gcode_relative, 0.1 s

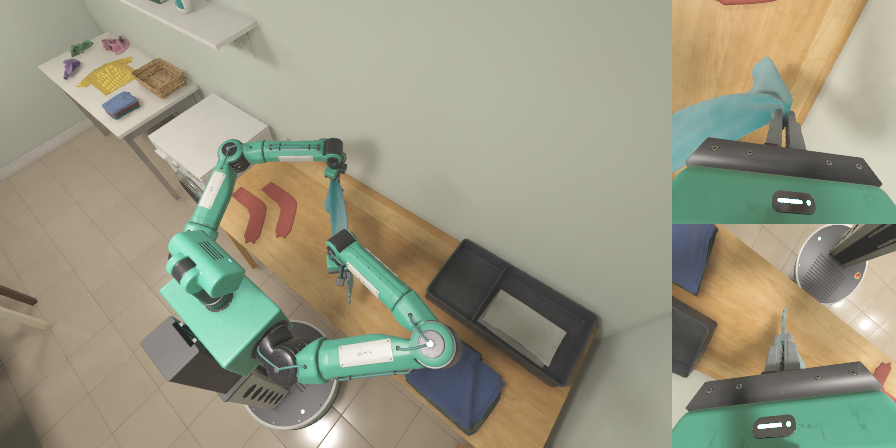R 389 -174 380, -5 -6 -100, -72 70 0, 3. L 708 154 381, 17 17 -97, 94 25 21, 6. Base. Camera 99 -501 1415, 35 41 -84, 66 -74 -8

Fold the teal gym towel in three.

T1 G91 G1 X0.0 Y0.0 Z0.0 A0.0 B0.0 C0.0 S0.0
T2 G91 G1 X0.0 Y0.0 Z0.0 A0.0 B0.0 C0.0 S7.4
